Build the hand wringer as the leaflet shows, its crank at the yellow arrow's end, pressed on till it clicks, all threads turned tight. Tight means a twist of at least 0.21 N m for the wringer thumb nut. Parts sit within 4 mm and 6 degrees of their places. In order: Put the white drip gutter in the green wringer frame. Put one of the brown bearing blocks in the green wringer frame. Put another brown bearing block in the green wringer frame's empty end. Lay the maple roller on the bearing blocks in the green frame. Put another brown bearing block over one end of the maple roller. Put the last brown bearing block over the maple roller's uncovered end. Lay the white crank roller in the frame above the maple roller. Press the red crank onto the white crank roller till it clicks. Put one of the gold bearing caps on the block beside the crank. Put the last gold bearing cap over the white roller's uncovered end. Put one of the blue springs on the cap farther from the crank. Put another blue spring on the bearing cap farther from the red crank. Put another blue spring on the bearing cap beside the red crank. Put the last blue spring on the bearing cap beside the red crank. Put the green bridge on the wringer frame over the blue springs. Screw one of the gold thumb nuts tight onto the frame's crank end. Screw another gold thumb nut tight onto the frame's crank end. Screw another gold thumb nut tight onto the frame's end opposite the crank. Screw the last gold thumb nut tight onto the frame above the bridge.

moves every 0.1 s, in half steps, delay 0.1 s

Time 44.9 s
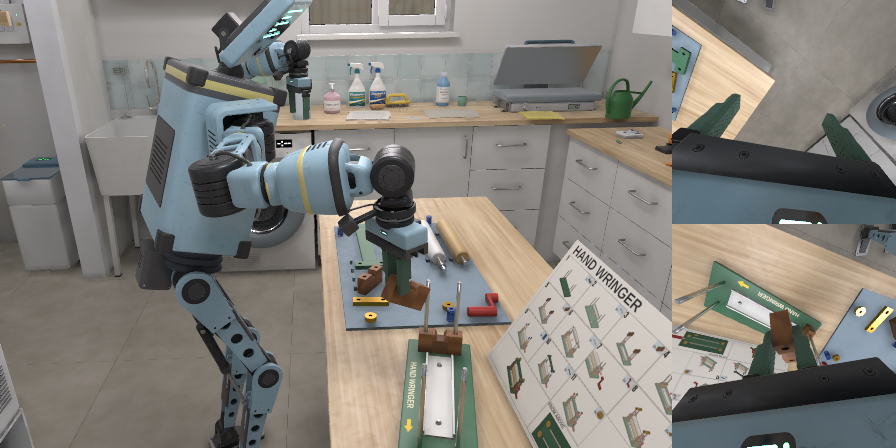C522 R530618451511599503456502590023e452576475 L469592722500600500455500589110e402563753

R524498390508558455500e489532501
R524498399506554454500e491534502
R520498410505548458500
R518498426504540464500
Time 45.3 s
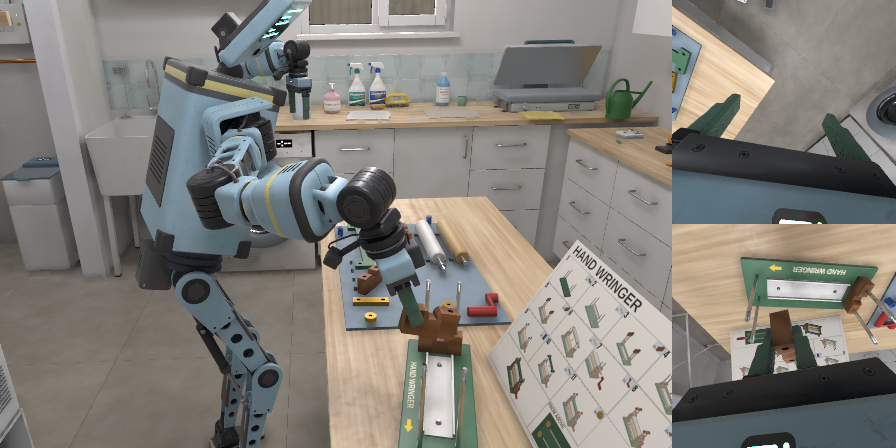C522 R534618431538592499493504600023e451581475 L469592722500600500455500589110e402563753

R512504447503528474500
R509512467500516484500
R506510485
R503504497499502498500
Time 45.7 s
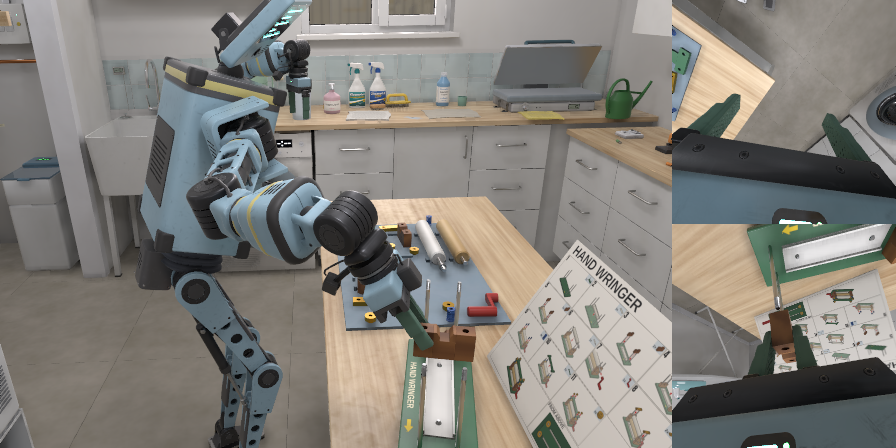C522 R537618419555583491516500599023e450585475 L469592722500600500455500589110e402563753

hold
R499500502500500500500
hold
R500506500
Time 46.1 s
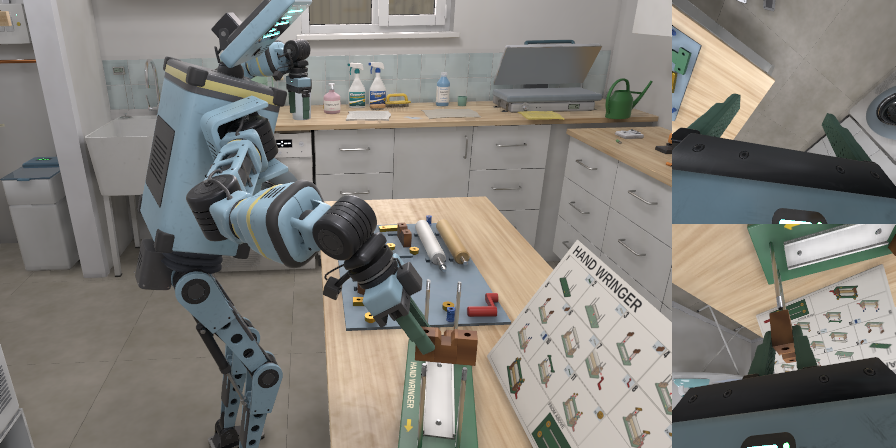C522 R537619418556582490517501599023e450586475 L469592722500600500455500589110e402563753

R502510501
R502510501
R502510501502500501500
R500512500
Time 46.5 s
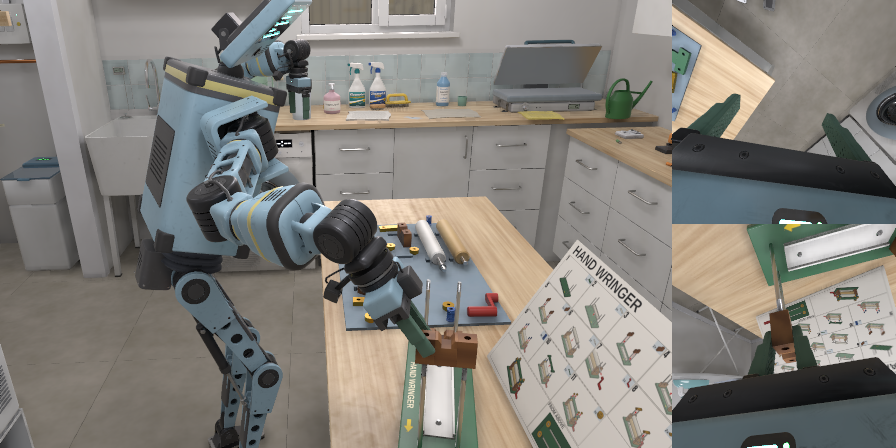C522 R538621418556582490517501599023e450586476 L469592722500600500455500589110e402563753

R499512502500500500500
R499512502
R500510500
R500510500
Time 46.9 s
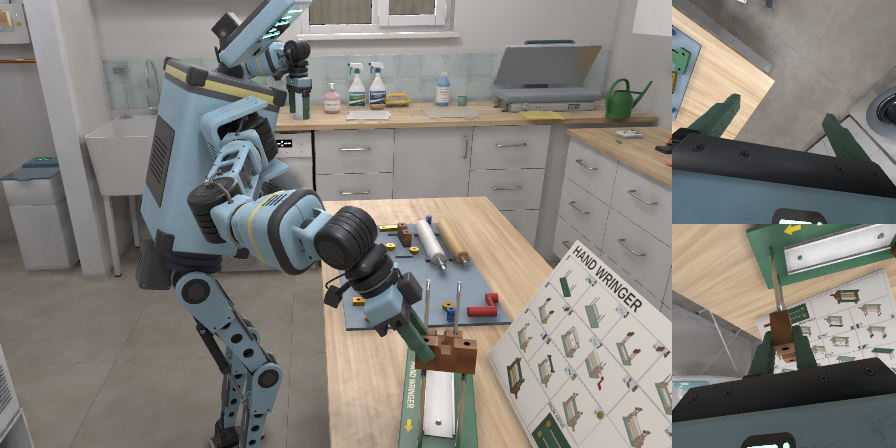C522 R538623418555583490517500599023e450587476 L469592722500600500455500589110e402563753

R500512500
R500512500
R500512500e504514501
R500510500e501512502
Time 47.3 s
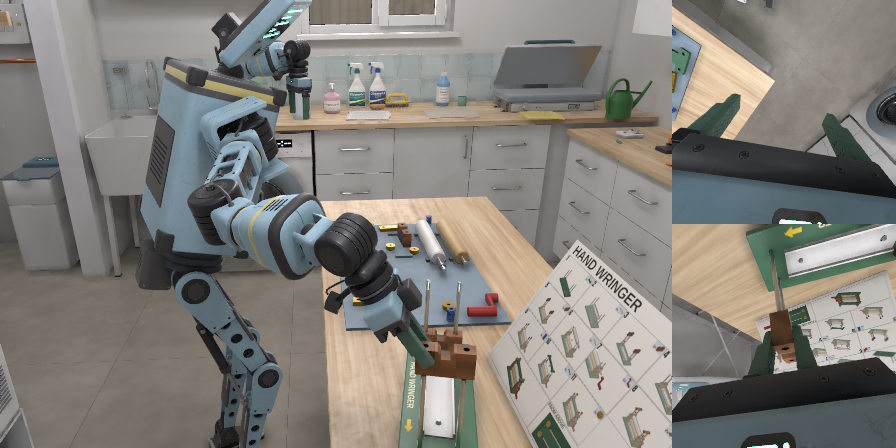C522 R538626418555583490517500599023e450588476 L469592722500600500455500589110e402563753

R500510500
R500512500
R500510500
R500508500
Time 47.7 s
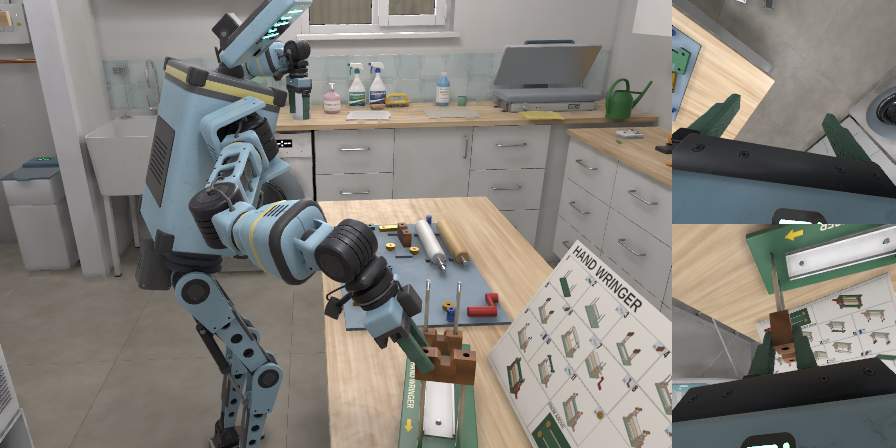C522 R538628418555583490517500599023e451590476 L469592722500600500455500589110e402563753

R500504500
hold
hold
R500516500
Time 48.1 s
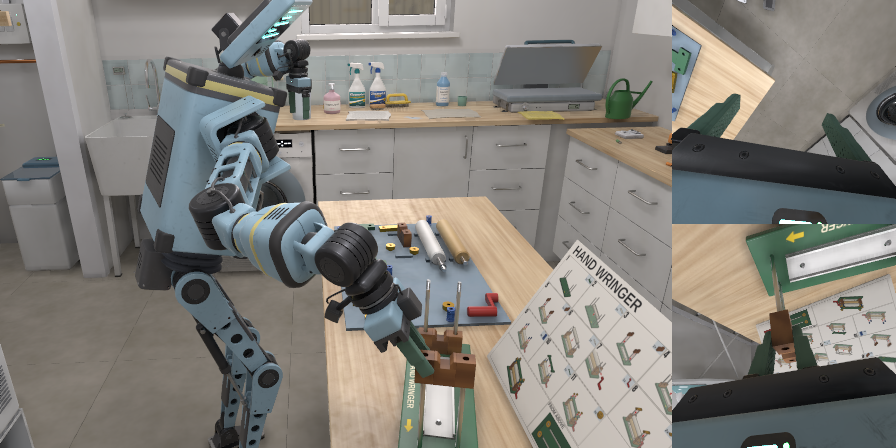C522 R538629418555583490517500599023e451590476 L469592722500600500455500589110e402563753

R500536500
R500550500
R500556500
R500560500
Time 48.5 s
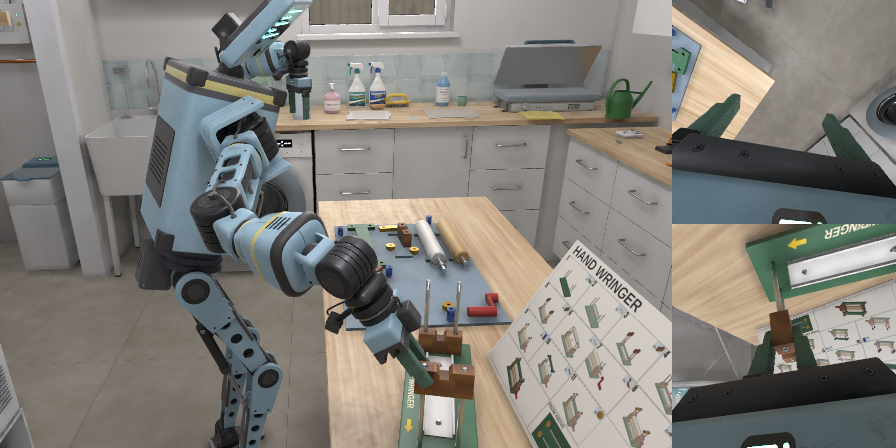C522 R538636418555583490517500599023e451592477 L469592722500600500455500589110e402563753

R500562500e509528506
R500562500e508532510
R499560502e508528508
R500560500e512524508
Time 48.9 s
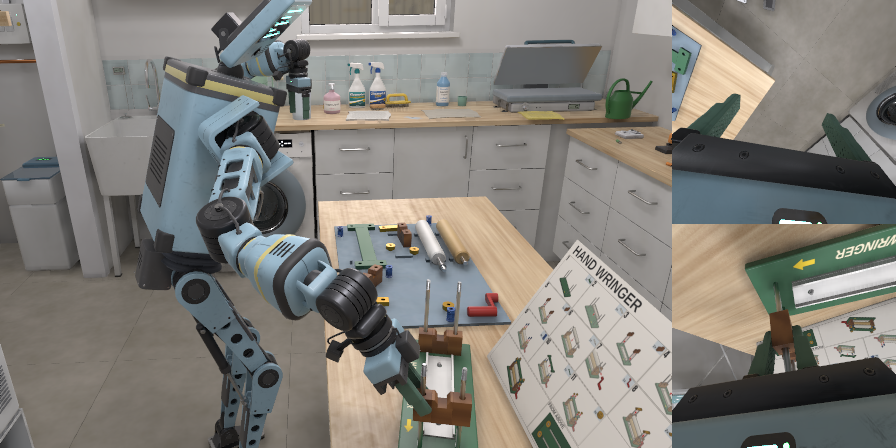C522 R538649418556583490517500599023e452598478 L469592722500600500455500589110e402563753

R500558500e516528509
R500548500
R499534502
R500518500
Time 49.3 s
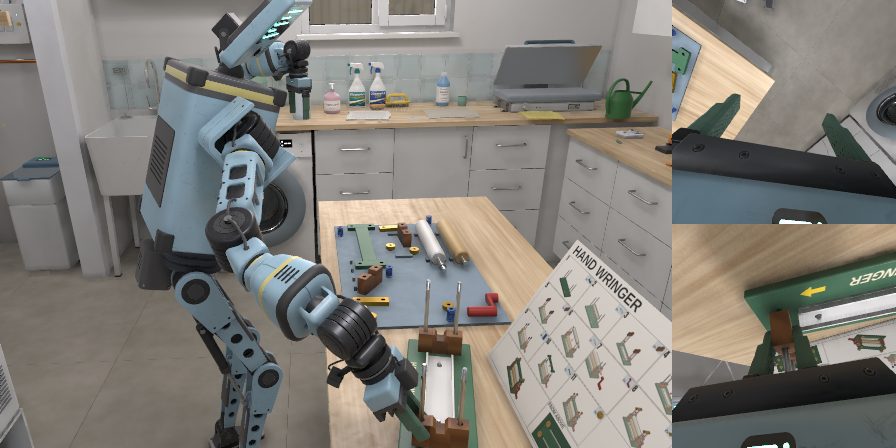C522 R538661418556583490517500599023e455604480 L469592722500600500455500589110e402563753

R500506500
hold
hold
R500500500
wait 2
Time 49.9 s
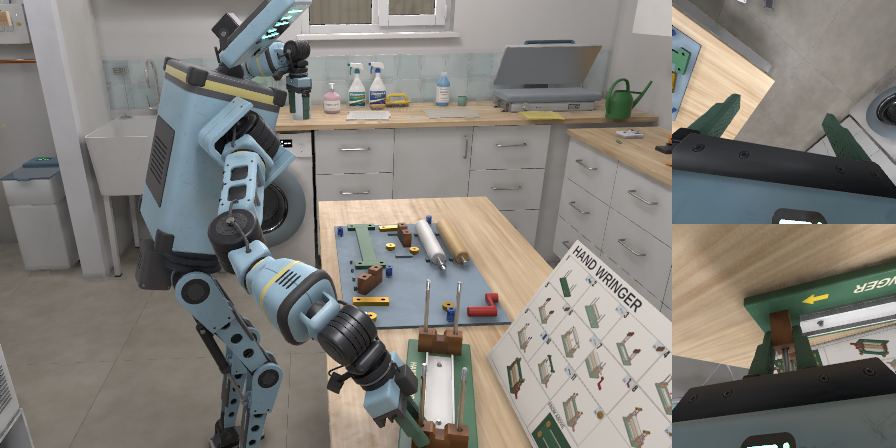C522 R538663418556583490517500599023e456605480 L469592722500600500455500589110e402563753

hold
R500502500500500500513
hold
hold
hold
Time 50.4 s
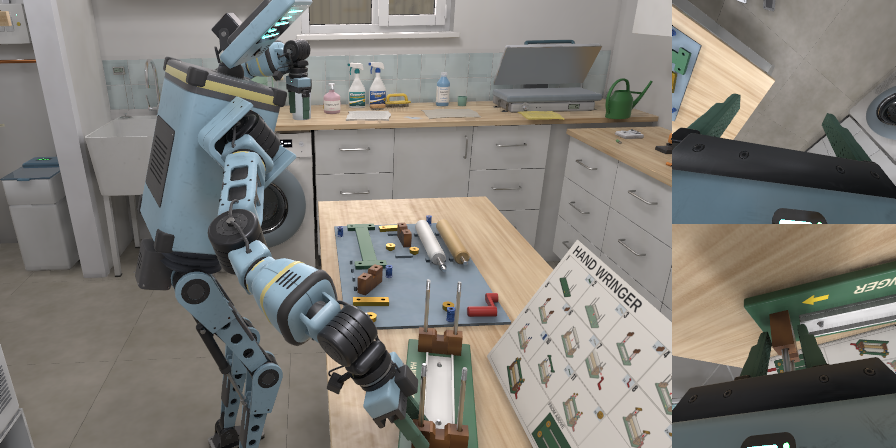C522 R538664418555583490517500599036e456605480 L469592722500600500455500589110e402563753

R496492499
R487476501
R478458504
R469442506
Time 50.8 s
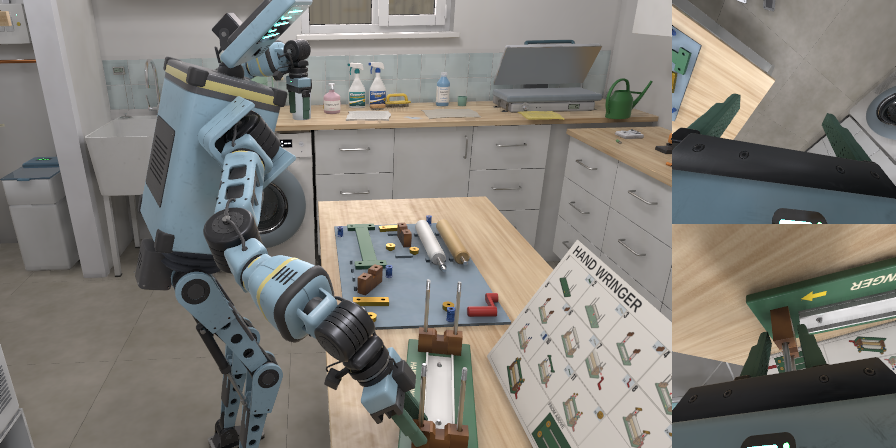C522 R536660418555583490517500599036e454604480 L469592722500600500455500589110e402563753

R469438508
R475448510499498502500e461480498
R482466520497492510500e476482498
R485488541497484520500
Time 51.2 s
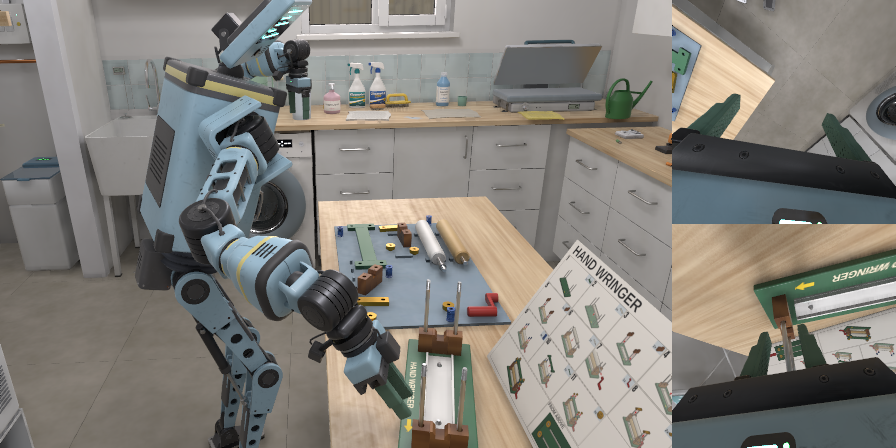C522 R530649420554583490516501599036e444598479 L469592722500600500455500589110e402563753

R483500564492474531500
R476506587488466542500e486452492
R472504604486458552503e496446491
R467504613484454558500e511442491
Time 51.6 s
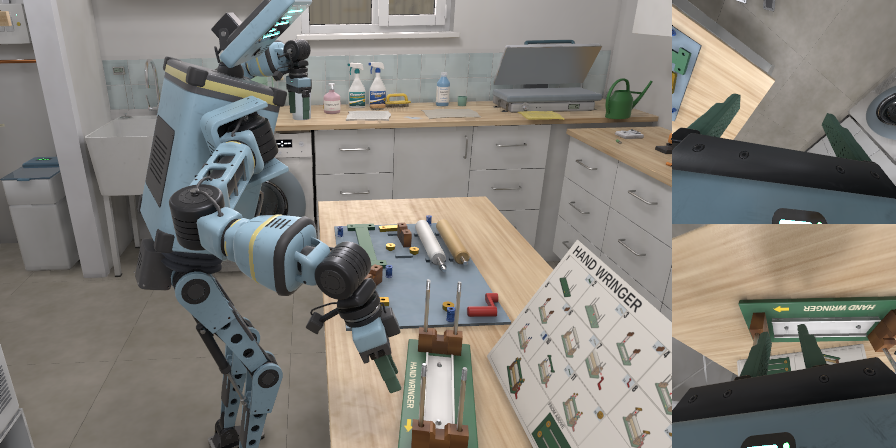C522 R525648436533594493494510599036e440591477 L469592722500600500455500589110e402563753

R468502618484452560500e525442490
R469502620486450558500e544448491
R477500622487450556500e558458493
R487500623486452550500e576472496
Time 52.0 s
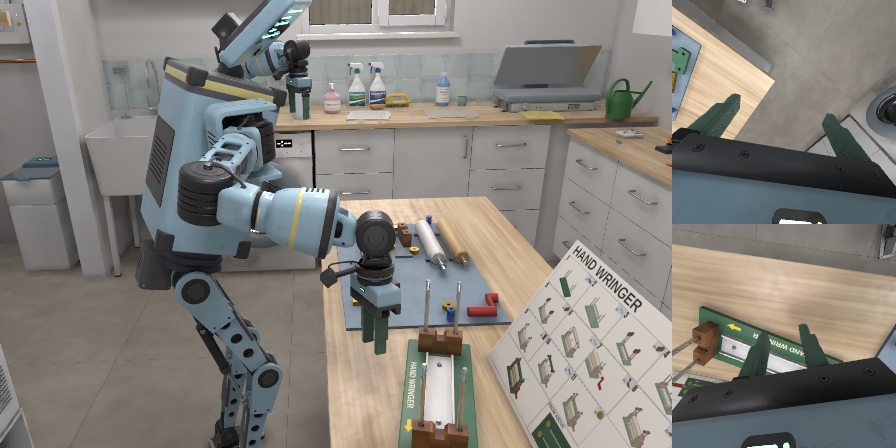C522 R518649461494599485455511589039e444579475 L469592722500600500455500589110e402563753

R504500623486454542504e589484500
R521500622490454530500e598494506
R535502622494456521504e606502514
R548502619496460514500e605506518
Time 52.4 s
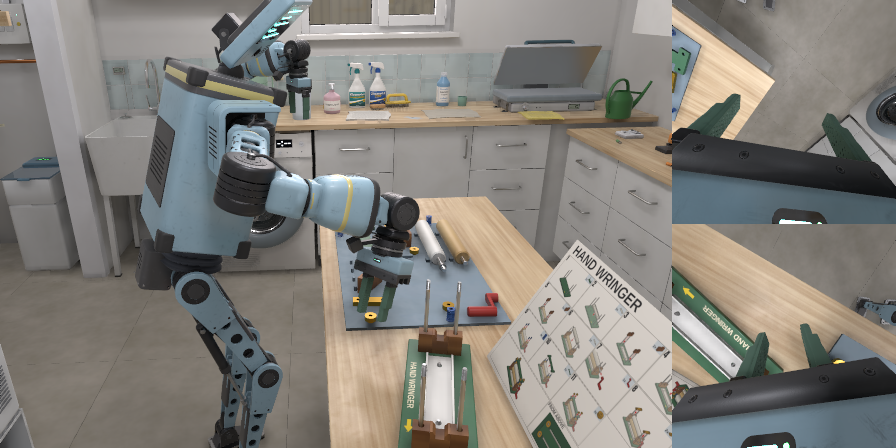C522 R520649487476592470426502567044e462574475 L469592722500600500455500589110e402563753

R556502615498464506500e605512527
R562502614499464502500
R563506612500464500503
R563502612502466501500
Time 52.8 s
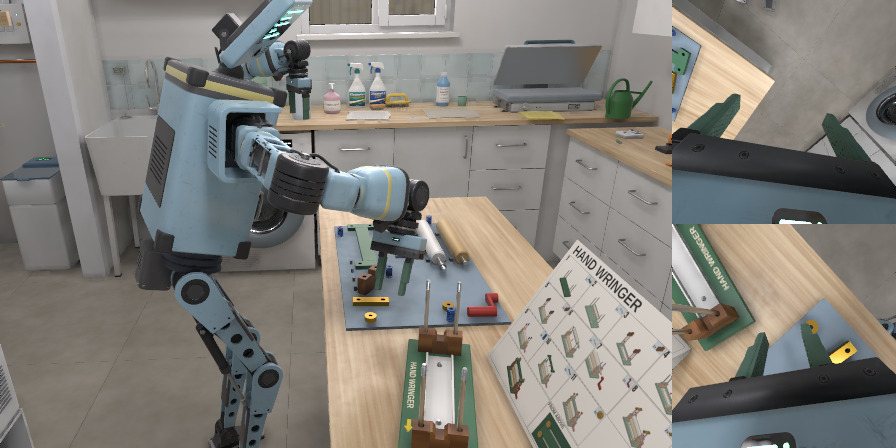C522 R532649512482591462410500543047e485577481 L469592722500600500455500589110e402563753

R564504613502468501500
R564504613500468500500
R564504613501470498503e592504579
R563504612501472498500e585502585
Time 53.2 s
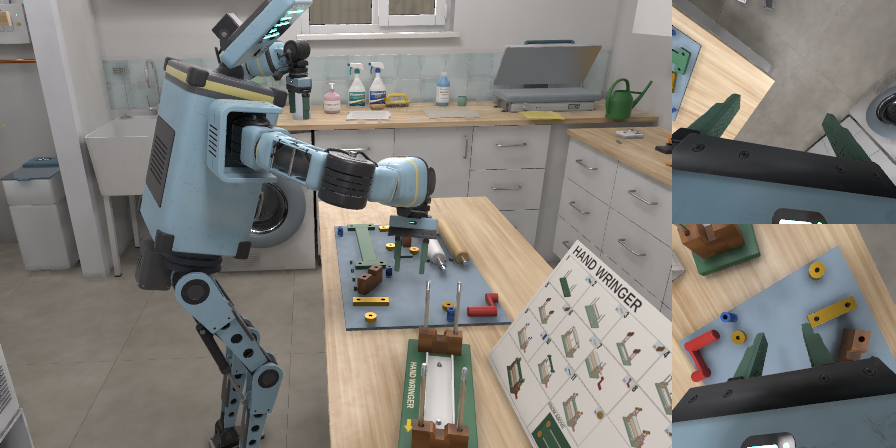C522 R546650537491591459402499520050e507580495 L469592722500600500455500589110e402563753

R563502612501474498500
R562504614500476500500
R562502614500480500503
R562504614502484501500
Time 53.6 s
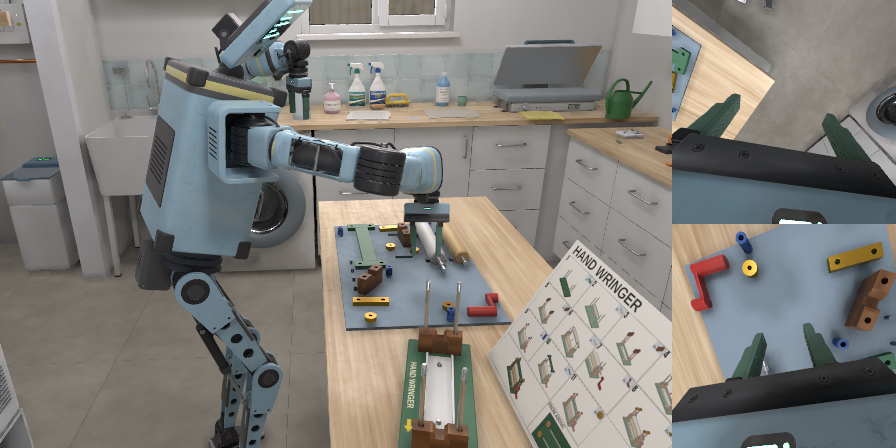C522 R559651562499591458400499502053e524581515 L469592722500600500455500589110e402563753

R562504614502488499500
R561504612501492498500e536504620
R559504611
R559502611
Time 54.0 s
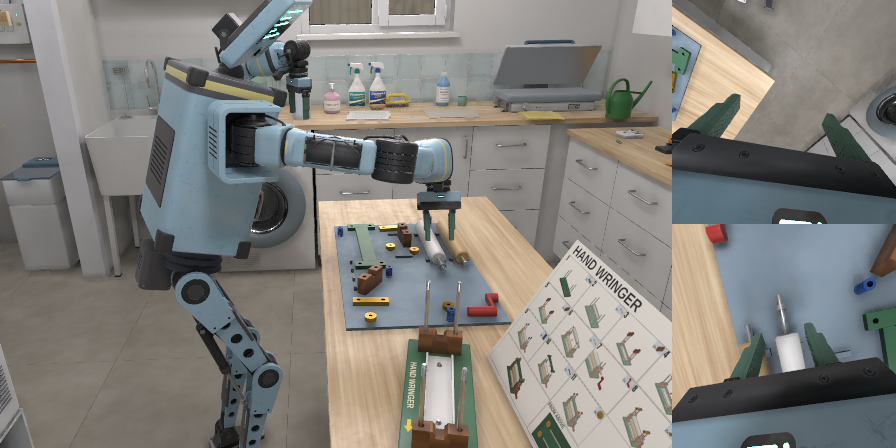C522 R572652586502591458400499494053e534583540 L469592722500600500455500589110e402563753

R555506604501500498503
R550504590
R541506571
R527518545
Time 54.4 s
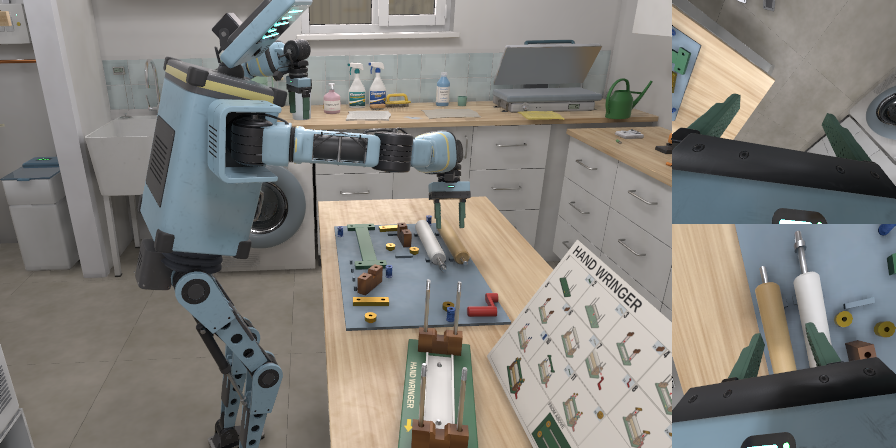C522 R583653608502591458400499494056e536586568 L469592722500600500455500589110e402563753

R516526519
R508518502501502498500
hold
hold
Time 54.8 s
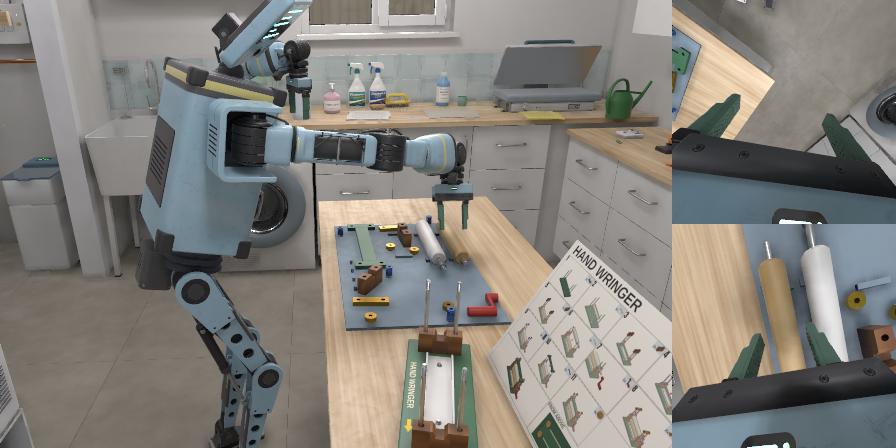C522 R586656612502591458400500495056e533589580 L469592722500600500455500589110e402563753

hold
R500518500
R500536500500498500500
R500544500
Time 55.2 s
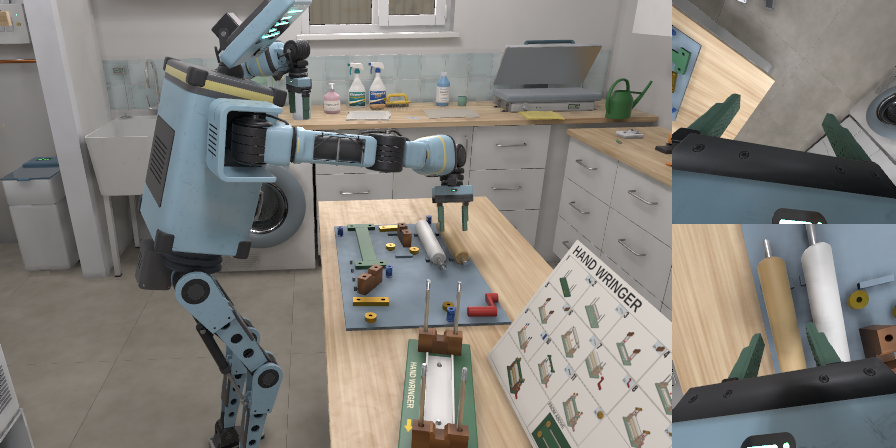C522 R586659612502591458400500495056e533589581 L469592722500600500455500589110e402563753

R502540501
R501538498501500498500
R502532501
R502520499
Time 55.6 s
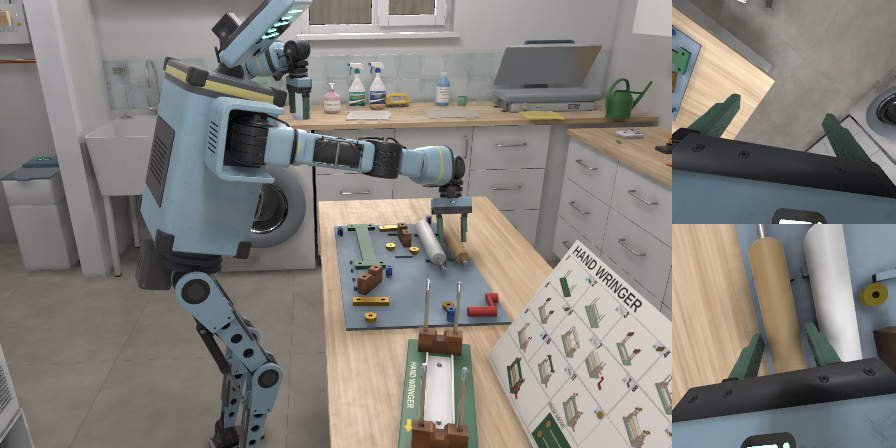C522 R586667612503591459400500494056e531594584 L469592722500600500455500589110e402563753

R500508500
hold
hold
R500500500500500500460
R500500500500500500460
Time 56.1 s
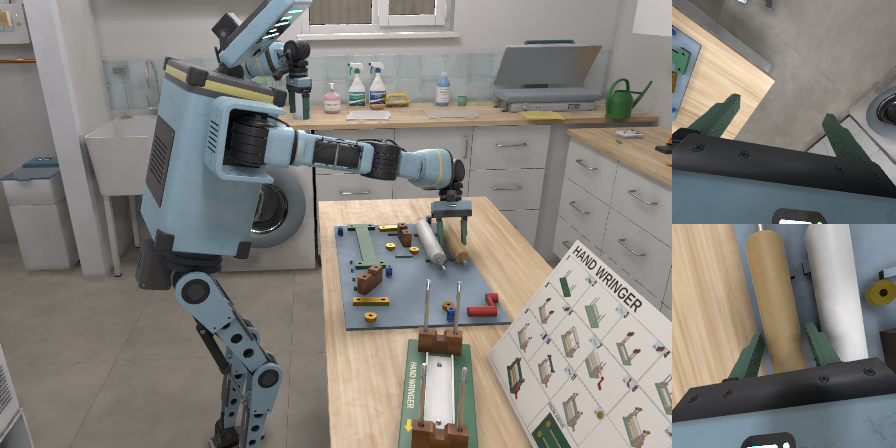C522 R586669612503591459400501494056e530596585 L469592722500600500455500589110e402563753

R500500500500500500460
R500500500500500500490
R500500500500500500490
R500500500500500500490
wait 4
R499480498
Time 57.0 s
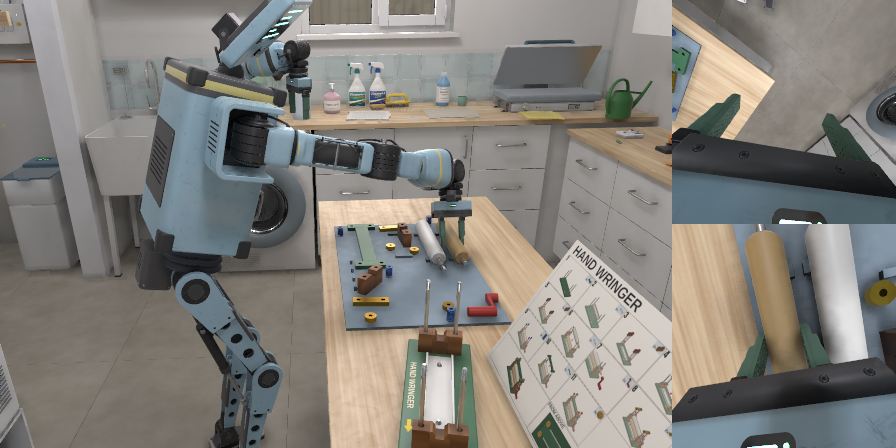C522 R586669612503591459400500494042e530596585 L469592722500600500455500589110e402563753

R496462491
R493448465500502500500
R484446438
R481442412502504501500
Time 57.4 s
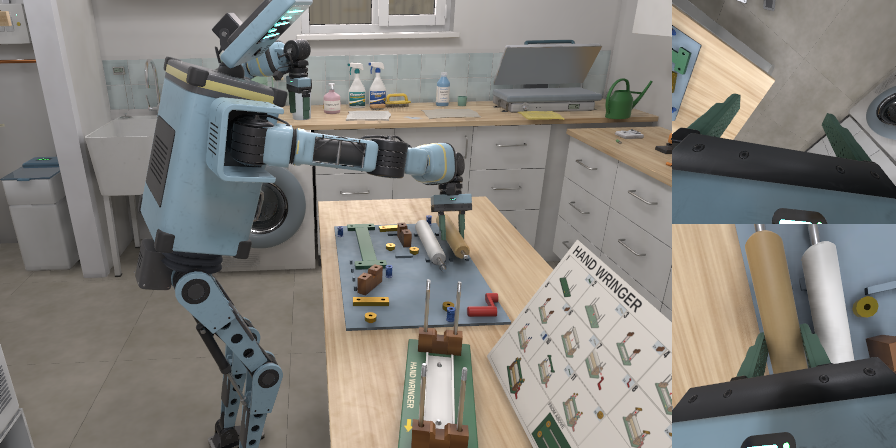C522 R584662607503591458400501494042e533592577 L469592722500600500455500589110e402563753

R476438398501506502500
R474438391499506502500
R474436391
R474438391499504502500
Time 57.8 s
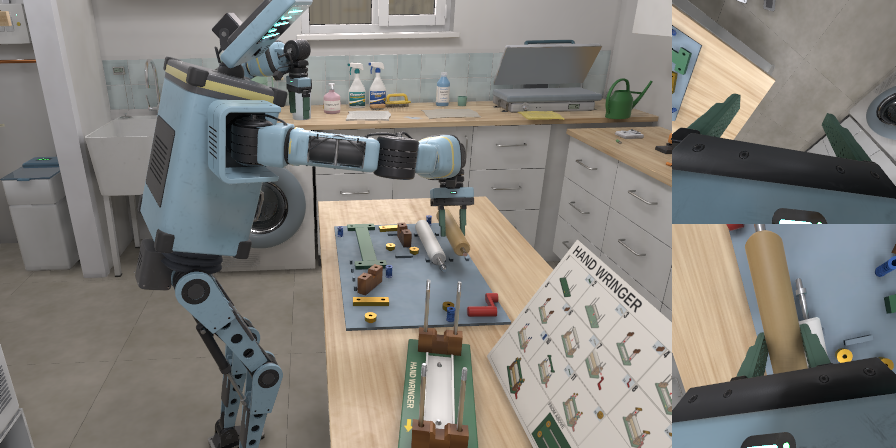C522 R580650585502591459400501497042e536584549 L469592722500600500455500589110e402563753

R474438389499506502500e471464393
R474438389499506502500e463466399
R474438391500506500500e455472401
R474440389500506500500
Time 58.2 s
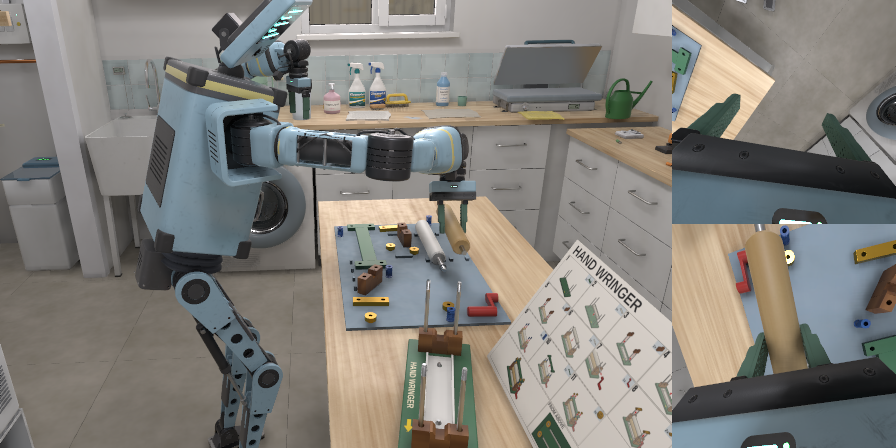C522 R574637562500591459400500501042e530577525 L469592722500600500455500589110e402563753

R473446387
R473450385500504500500
R474456383500506500500
R472464382499506502500
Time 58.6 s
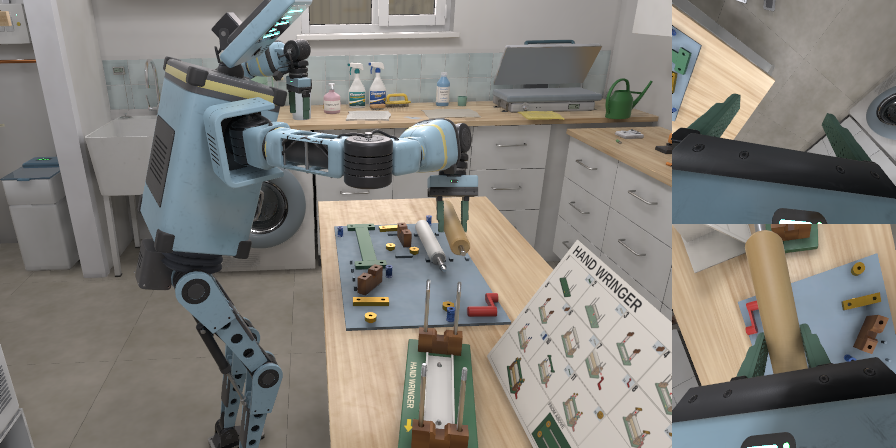C522 R569626537499591459400500504042e518573506 L469592722500600500455500589110e402563753

R472468382499506502500
R471476380500506500500
R471480378
R471486378498504499500
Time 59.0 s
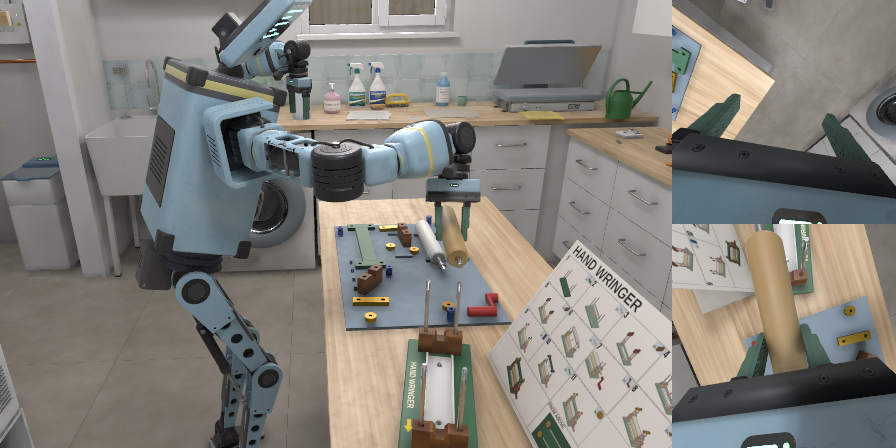C522 R563620511496591459400500508042e503574491 L469592722500600500455500589110e402563753

R473492381498506499500
R473496379500506500500e439514467
R472498376500506500500e443516472
R471498378498506499500e448514479
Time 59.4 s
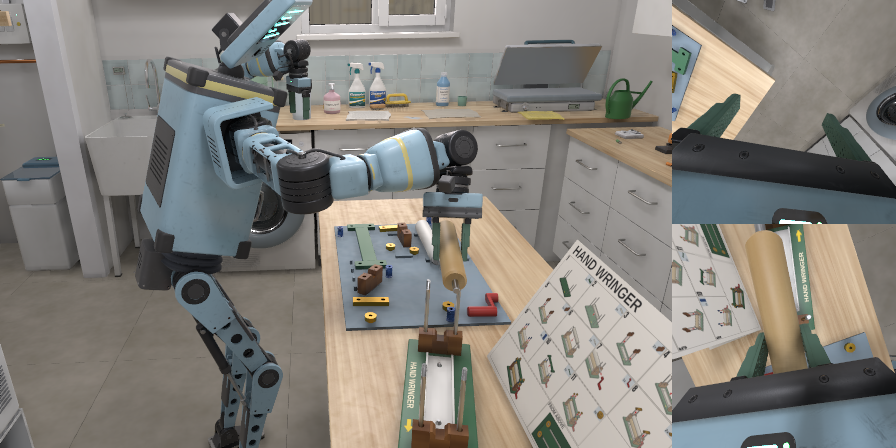C522 R557619484495591459401499511042e488576483 L469592722500600500455500589110e402563753

R473496381498506499500e455508483
R473502385e466508489
R476508392500504500500
R480538414498504499500
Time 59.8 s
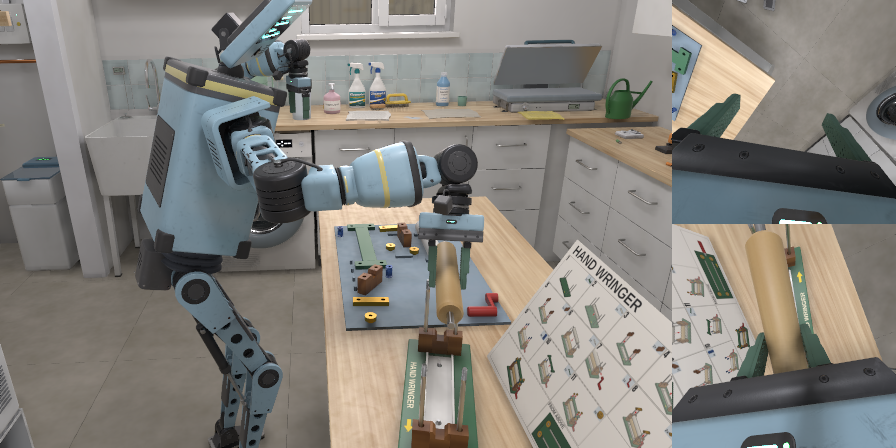C522 R550621456493591460401499515042e477579479 L469592722500600500455500589110e402563753

R486568438499504498500
R494592467
R498604491e510508501
R501600502e518510503
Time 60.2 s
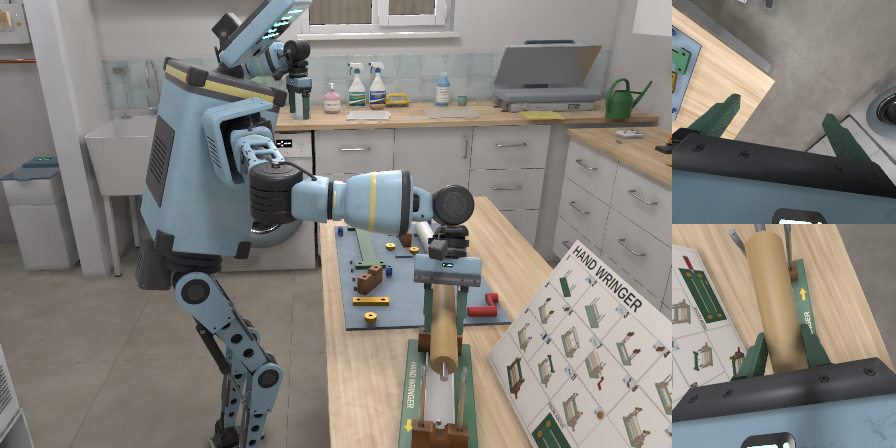C522 R548636446492591459401499517042e475579478 L469592722500600500455500589110e402563753

R503584505e517506505
R503562505
R499542504500500500500
R501518502
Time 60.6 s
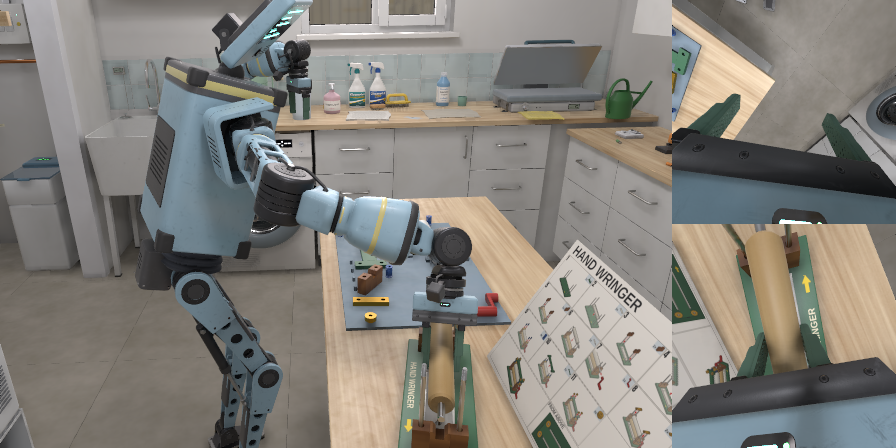C522 R549654447493591459401500517042e479581479 L469592722500600500455500589110e402563753

hold
hold
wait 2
R499498502
R499502502
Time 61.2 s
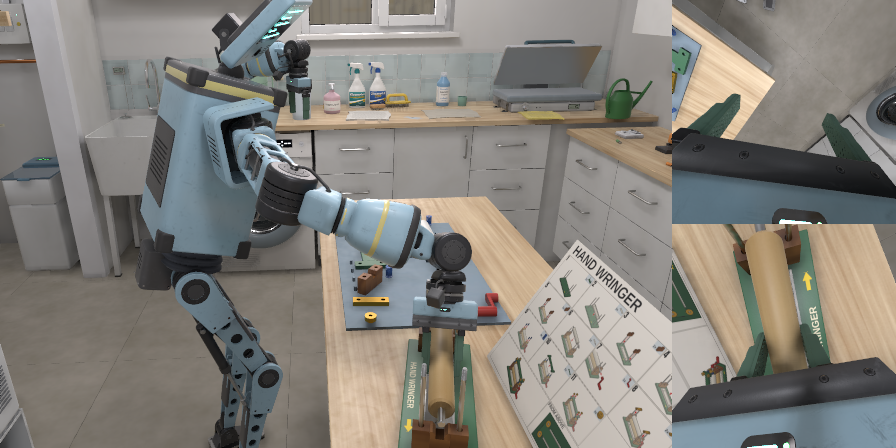C522 R549655447493591459401500517042e480580479 L469592722500600500455500589110e402563753

R499506502
R499508502
R499508502
R499508502
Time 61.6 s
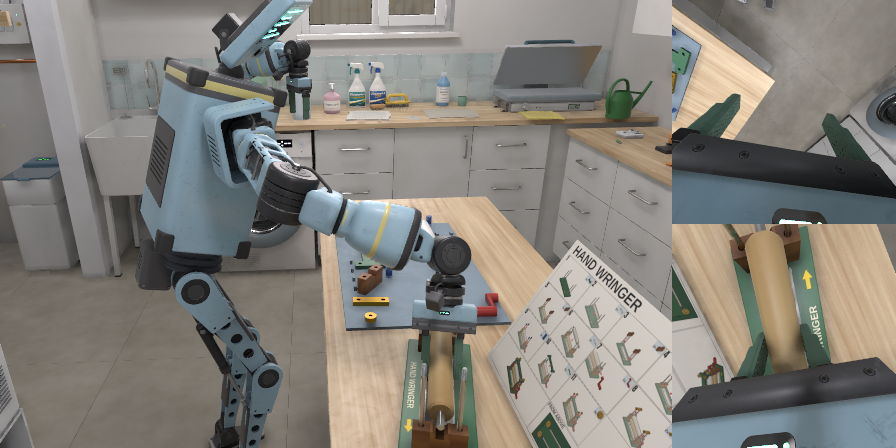C522 R549657447493591459401500517042e480580480 L469592722500600500455500589110e402563753

R498508501
R499508502
R500508500
R500508500
